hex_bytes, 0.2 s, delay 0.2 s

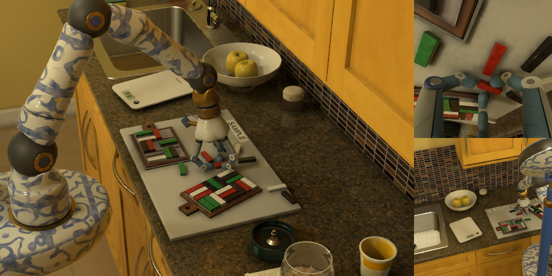R 24 1041 1469, 16 98 -14, 93 -10 34, 28, tips 0 -22 132, 19 11 133, -19 11 133. Base. Camera 1056, 0 54 84, 100 1 0

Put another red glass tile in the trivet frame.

800800800800800800E2E80080D8007F17F880680F7F8806800800800
